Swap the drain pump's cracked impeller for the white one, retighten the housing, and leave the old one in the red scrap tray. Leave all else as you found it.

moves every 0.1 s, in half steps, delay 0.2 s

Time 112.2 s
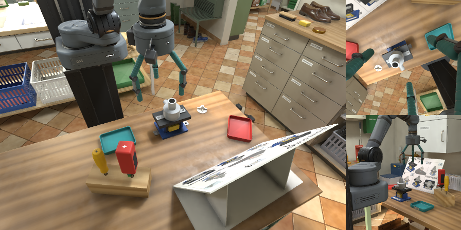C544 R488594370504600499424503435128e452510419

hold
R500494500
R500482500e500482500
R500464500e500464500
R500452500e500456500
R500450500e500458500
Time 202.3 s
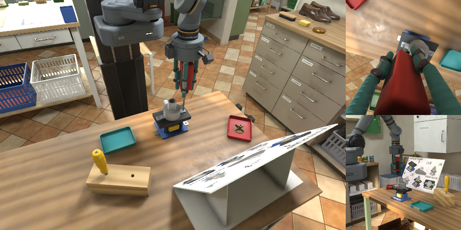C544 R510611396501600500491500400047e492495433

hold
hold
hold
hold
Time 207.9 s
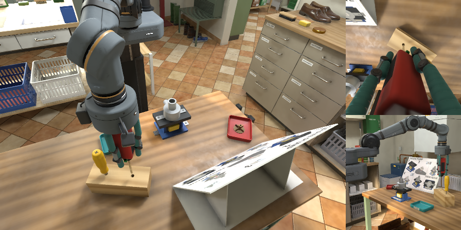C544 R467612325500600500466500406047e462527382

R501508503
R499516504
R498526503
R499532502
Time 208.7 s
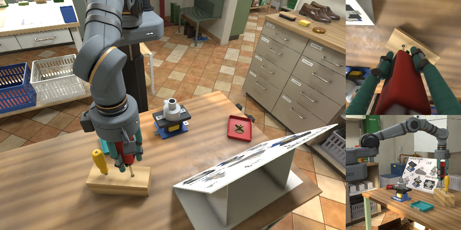C544 R467621325500600500467500406047e462531381

R500538500
R500528500500500500523
R500512500
R500502500
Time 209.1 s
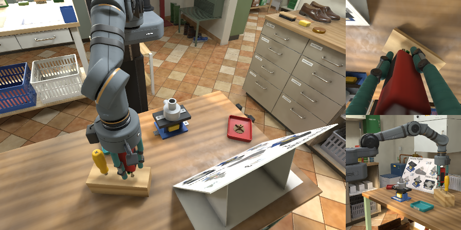C544 R467631325500600500466500406047e462536380

hold
hold
R500500500
hold
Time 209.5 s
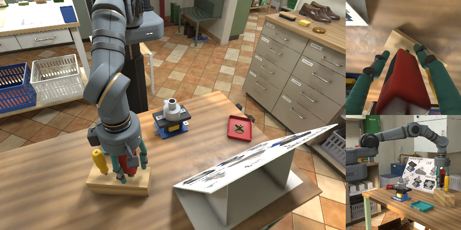C544 R467632325500600500466500406070e462537380

hold
hold
R500482500
R500458500
R500432500
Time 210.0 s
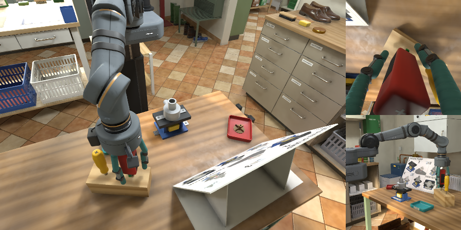C544 R467632325500600500466500406070e462536380

R500414500
R500400500
R499396502500500500500
R499396504489500498500
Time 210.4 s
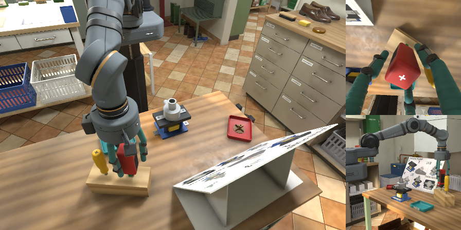C544 R467616325500600500466500406070e462526383

R498400506476500496500
R499414516466500494500
R497430527460500492500
R495442535455502492500
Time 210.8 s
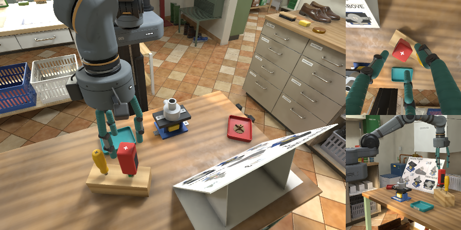C544 R466593326503599486467488407070e462507397

R493446543453502490500
R490454547457500493500
R489462545465500495500
R489474538476502496500
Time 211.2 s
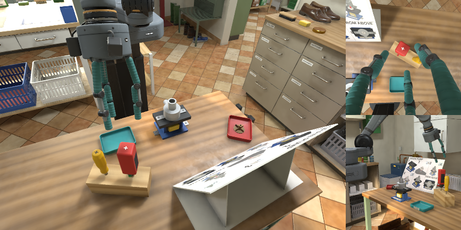C544 R466580334510588453464459416070e464490425

R490484529487502498500
R495494518494500498500
hold
R500502500
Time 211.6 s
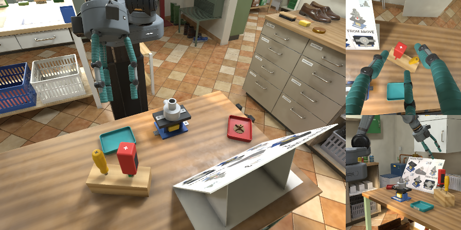C544 R464575342511578438463446425070e465486437

R501502498502500501500
hold
hold
hold
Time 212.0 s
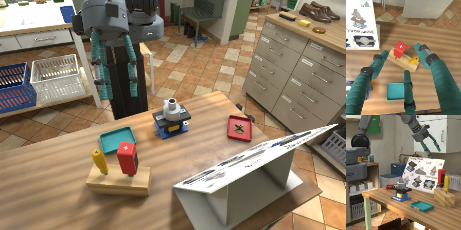C544 R464575342511578438463446425070e465486437

hold
hold
hold
hold
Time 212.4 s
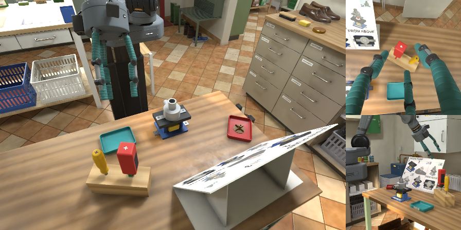C544 R464575342511578438463446425070e465486437

hold
hold
hold
hold
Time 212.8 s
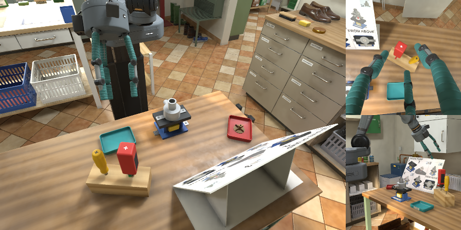C544 R464575342511578438463446425070e465486437

done
